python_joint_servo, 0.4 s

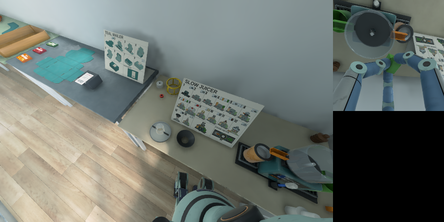R joints 57 2 100 14 76 -117, 250 -305 1116, 5 11 -99, 55 83 11, 13, tips 0 -4 144, 18 9 146, -17 9 146. Torso joints 228. Base. Camera 42 226 1462, 52 12 -85, 23 -97 0
arm.servo_j([0.986, 0.037, 1.749, 0.247, 1.332, -2.038])
arm.gripper.move(0.013)
arm.move_thumb(0.000, -0.004, 0.144)
arm.move_index(0.018, 0.009, 0.146)
arm.move_middle(-0.017, 0.009, 0.146)
torso.move(0.228)
base.move(0.000, 0.000, 0.000)

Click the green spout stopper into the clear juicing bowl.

arm.servo_j([1.158, 0.233, 1.443, 0.236, 1.500, -2.406])
arm.gripper.move(0.029)
arm.move_thumb(0.000, 0.019, 0.127)
arm.move_index(-0.022, -0.009, 0.113)
arm.move_middle(0.022, -0.009, 0.113)
